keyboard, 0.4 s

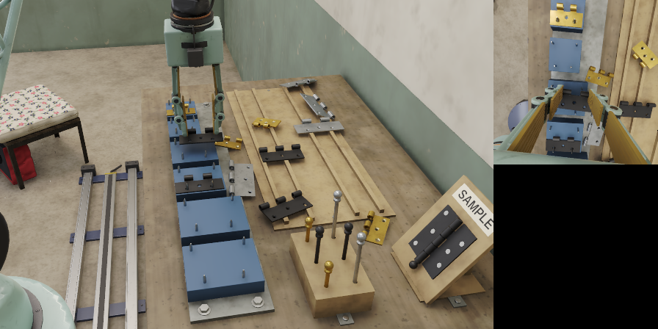R -107 572 1027, 1 100 2, 99 -2 13, 60. Base. Camera 659, 0 56 83, 100 -1 0

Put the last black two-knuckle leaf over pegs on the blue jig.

> a14 f4 s25 q2 x10
